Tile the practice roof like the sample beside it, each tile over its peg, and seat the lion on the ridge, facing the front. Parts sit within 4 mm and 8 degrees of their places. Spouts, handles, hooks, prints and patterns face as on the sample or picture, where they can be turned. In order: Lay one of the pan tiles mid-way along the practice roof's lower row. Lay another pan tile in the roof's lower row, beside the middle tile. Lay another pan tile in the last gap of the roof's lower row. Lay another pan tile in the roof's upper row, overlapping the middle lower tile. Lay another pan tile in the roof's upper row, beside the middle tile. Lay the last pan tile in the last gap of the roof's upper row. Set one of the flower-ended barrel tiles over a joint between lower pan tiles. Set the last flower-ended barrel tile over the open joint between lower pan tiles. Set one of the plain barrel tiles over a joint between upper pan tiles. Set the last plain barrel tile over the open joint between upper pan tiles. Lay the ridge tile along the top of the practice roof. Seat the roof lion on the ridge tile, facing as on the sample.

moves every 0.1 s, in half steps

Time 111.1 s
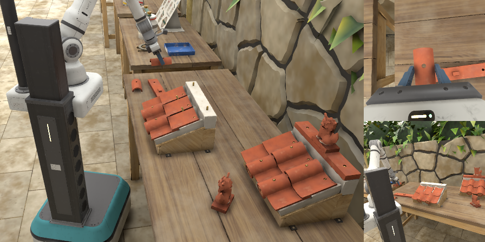C533 R480688700539590517526507404054e418559655

R509454437505500504500
R507462443
R509464439500500504500
R510460429499500504500
R514454409496500505500
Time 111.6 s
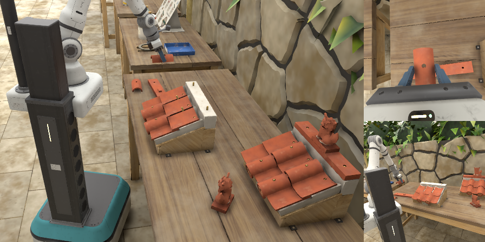C533 R483678683537591519525510404054e413552641

R516454388492500503500
R520458372491502501500
R523468365487504499500
R521478362486504499500
R522488361486504497500
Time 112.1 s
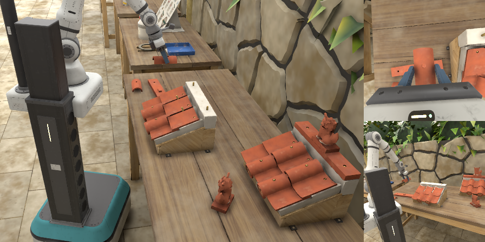C533 R488668652536593511524502403054e405547628

R520498360487504495500
R521504362488502491500
R520508377492502488500
R517508395496502488500
R514508420498502489500
